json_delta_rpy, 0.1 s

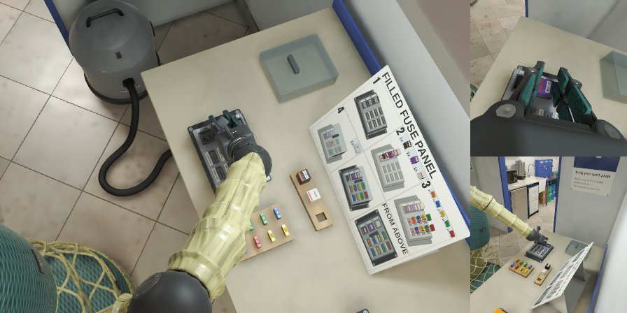R 740 116 83, 6 76 -64, 100 -9 0, 27. Camera 494 -359 1297, 18 29 -94, 88 -47 2

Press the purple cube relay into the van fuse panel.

{"arm": {"grip": 0.36}}
